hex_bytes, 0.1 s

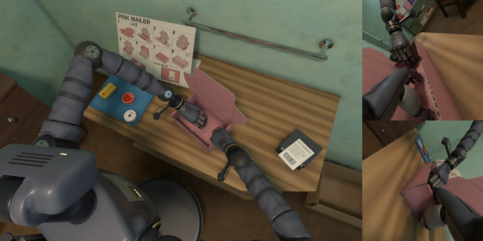R 67 920 328, 18 87 46, -76 -17 63, 8, tips 14 37 123, 20 59 124, 4 60 124, -13 60 121, -27 62 109. L -56 929 426, 16 98 15, -77 2 64, 82, tips 13 4 124, 20 -92 125, 4 -94 125, -13 -95 122, -28 -95 107. Base. Camera 945, -11 90 42, 99 12 0

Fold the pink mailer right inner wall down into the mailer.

7E17FF8068277617E6FFF8008008008008008008008008008008008008008008008008008008008008002E9800800800800800800800800800800800800800800800800800800
